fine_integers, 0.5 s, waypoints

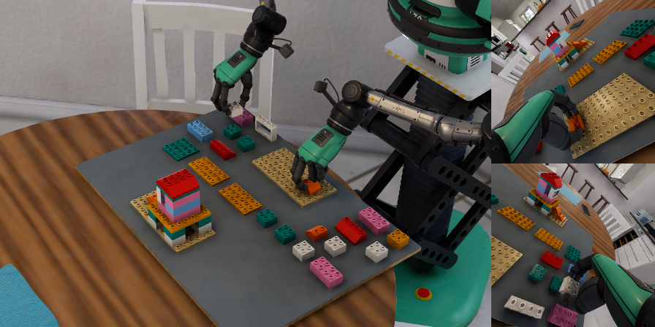R 468 -225 87, 0 0 -100, 100 -6 0, 27, tips 15 26 124, 24 68 125, 6 68 125, -10 43 56, -22 42 51. L 459 57 42, 1 0 -100, -100 -1 -1, 25, tips 15 -28 124, 24 -67 125, 6 -68 124, -10 -43 57, -22 -41 51. Base. Camera 1376 1079 1162, -46 -64 -62, -81 58 1
46798,-22492,8666,22832,21539,-39,2697,1503,2580,12428,2385,6769,12487,633,6786,12527,-1012,4282,5576,-2191,4171,5083,45907,5651,4237,-22234,22119,-106,2512,1479,-2750,12394,2429,-6746,12504,603,-6779,12442,-1039,-4293,5655,-2165,-4129,5115,0,0,0

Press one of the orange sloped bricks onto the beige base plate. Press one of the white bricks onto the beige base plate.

46850,-22485,8638,22835,21540,-48,1167,1610,3921,12125,2311,6100,12312,603,6185,12329,-1060,4217,5621,-2146,4149,5135,45844,5949,2307,-22246,22111,-85,1056,1873,-5785,11239,2182,-5227,12081,540,-5309,11921,-1040,-4293,5557,-2154,-4139,5125,7,-2,-2
